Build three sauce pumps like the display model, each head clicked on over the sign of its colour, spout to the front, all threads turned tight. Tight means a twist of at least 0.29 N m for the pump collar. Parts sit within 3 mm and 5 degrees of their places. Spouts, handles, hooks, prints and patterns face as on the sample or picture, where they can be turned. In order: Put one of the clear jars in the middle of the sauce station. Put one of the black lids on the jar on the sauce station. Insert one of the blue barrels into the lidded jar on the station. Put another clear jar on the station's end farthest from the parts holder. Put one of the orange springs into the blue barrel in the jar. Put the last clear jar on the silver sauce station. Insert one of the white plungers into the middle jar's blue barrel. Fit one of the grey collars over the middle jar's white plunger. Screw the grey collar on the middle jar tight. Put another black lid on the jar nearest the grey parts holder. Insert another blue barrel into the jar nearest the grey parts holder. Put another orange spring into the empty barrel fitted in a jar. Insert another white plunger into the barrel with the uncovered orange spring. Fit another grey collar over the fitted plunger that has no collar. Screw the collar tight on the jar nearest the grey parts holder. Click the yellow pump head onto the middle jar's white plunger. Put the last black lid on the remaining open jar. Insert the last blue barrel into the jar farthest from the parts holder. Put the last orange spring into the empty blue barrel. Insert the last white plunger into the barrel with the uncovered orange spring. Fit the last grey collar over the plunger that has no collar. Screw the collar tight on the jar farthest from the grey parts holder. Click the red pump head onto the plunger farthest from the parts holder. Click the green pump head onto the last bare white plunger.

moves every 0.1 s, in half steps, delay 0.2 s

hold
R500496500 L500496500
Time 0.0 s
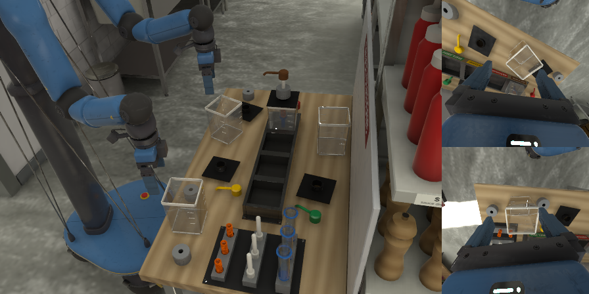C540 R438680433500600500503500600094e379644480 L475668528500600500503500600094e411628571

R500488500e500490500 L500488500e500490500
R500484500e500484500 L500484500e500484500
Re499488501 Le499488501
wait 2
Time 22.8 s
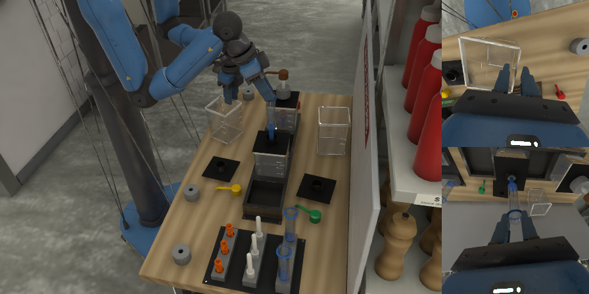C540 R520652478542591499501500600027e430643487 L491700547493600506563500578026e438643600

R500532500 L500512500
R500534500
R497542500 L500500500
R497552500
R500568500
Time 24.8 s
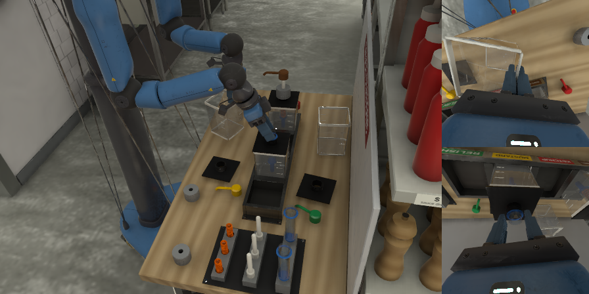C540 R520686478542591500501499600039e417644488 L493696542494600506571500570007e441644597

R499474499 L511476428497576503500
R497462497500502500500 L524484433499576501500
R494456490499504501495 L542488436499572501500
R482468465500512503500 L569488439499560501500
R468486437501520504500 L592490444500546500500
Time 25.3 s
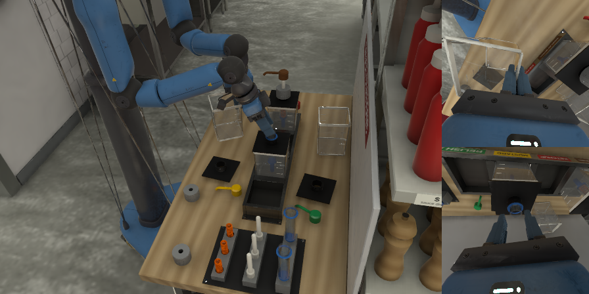C540 R519678477542591499503500600039e418644488 L500689520497600509600502504007e455643579

R457506415501528507500 L609492451500532500500
R450518399501534507500 L614494457500522500500
R448528396501536507500 L608496465499514499500
R448534399501536507500 L594500473499508499500
R449540401501536507500 L572508481499504499500
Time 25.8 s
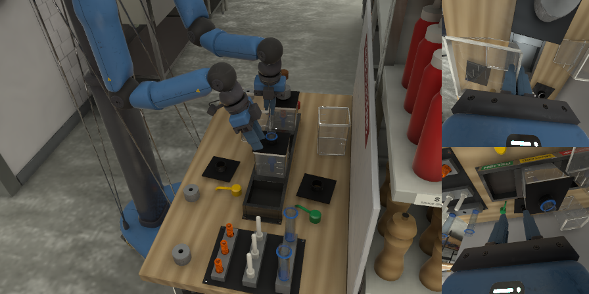C540 R509679456536593491526499596034e415644489 L526687508500600510597503476007e471636563

R450544399501536507500 L550514487500502500500
R450546399502536509500 L524518494
R453546400504536507500 L507516499
R452544398504534507500 L500510500
R449540398504534507500
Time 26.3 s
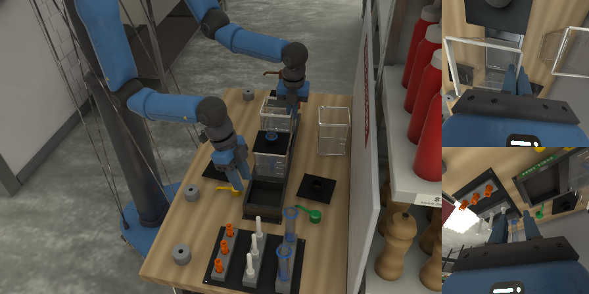C540 R495691428525595483557499582034e417644488 L541691504500600510596503472007e484627555

R449538398505534509500
R450536399507534507500
R456532408505530506500
R461530420504526504500
R471530440504520504500
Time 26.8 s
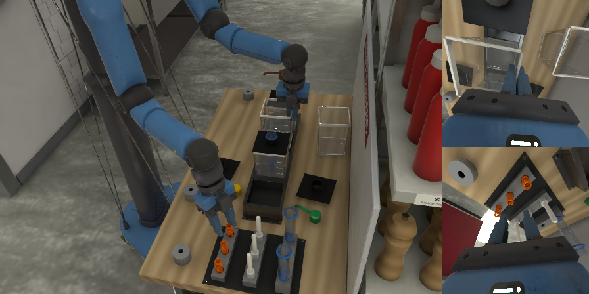C540 R480703398512598484582500558034e427642473 L541692504500600509596502472007e484627555

R478528461503512503500
R488522481501506501500
R497518494
R500510500
hold
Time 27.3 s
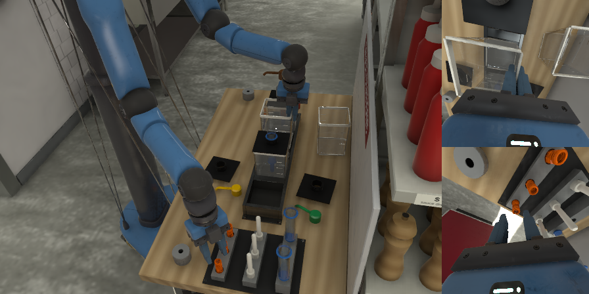C540 R475710389508599485587500548034e430640465 L540692504500600510596502472007e484627555

hold
hold
R501506501499500499500 L500506500499500501500
R503512503 L501514499
R503520503 L501522499
R501526501 L500528500
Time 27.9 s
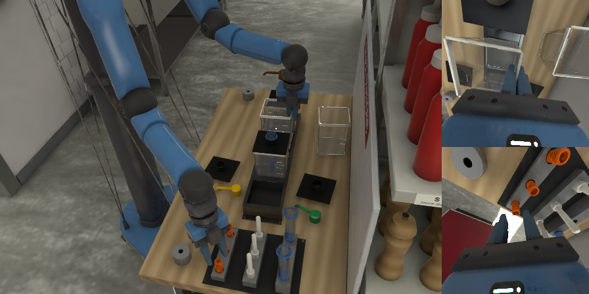C540 R475711389509598485587500549034e430640465 L541692504500600509596503472007e484627555

R500520500 L499536501
R500512500500500500473 L497540500
L497534500
R500502500 L500520500
L500506500
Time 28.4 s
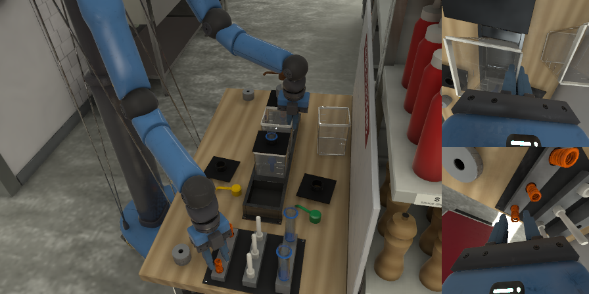C540 R476717389509598485587500548034e431640464 L541703504500600509596503472007e485625553

L499500501
L499500501
hold
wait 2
R499486501 L500500500500502500512
R499474501
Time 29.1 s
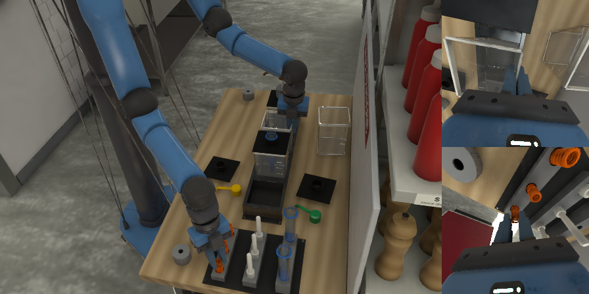C540 R476717389509598485587500548018e431639464 L541704504500600509596503472007e486625553

R500464500
R503456503
R508448509500498500500
R516440518500494500500 L500496500
R526426535500490500500 L499486501
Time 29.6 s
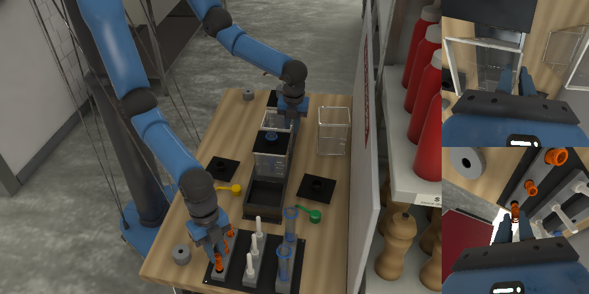C540 R476709389509598485587500548018e430640466 L541704504500600509596503472019e486624553

R535416552500486500500 L499474501499500499500
R541418570501482501500 L499454501499500496500
R543428587501482501500 L501438501499498496500
R544442597501482499500 L505438503496498498500
R544456603501480499500 L517444504491498502507
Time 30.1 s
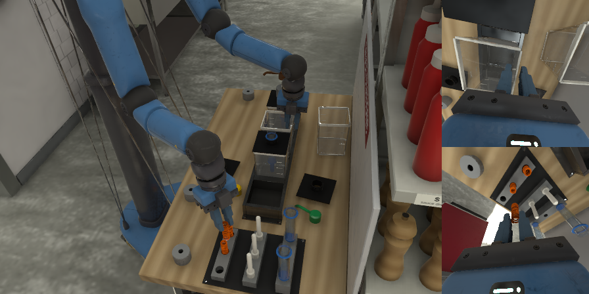C540 R485687403510598485581501559018e429642474 L541697504502600508596500472019e483627555

R545464607501478501500 L539454508478496509500
R546468609501478501500 L566464511464494511500
R549472609501476499500 L579484513460492509500
R551472608501474499500 L579502513460490509500
R551472608503474500500 L562520509468492507500
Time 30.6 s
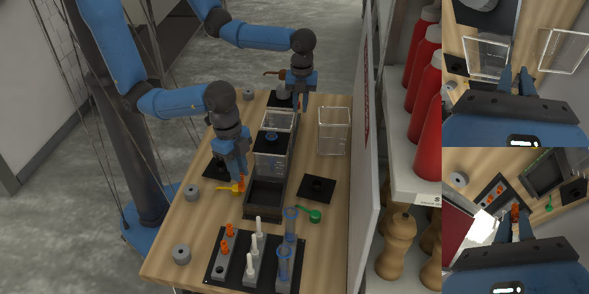C540 R496676429512598487569501572018e427643481 L549684505498600491597500475019e488627560

R551472605503472500500 L541532507479496503500
R554472602501470499500 L518532502489498502500
R554474599501470499500 L506522500
R549480591501472501500 L499512499
R544486579501474501500
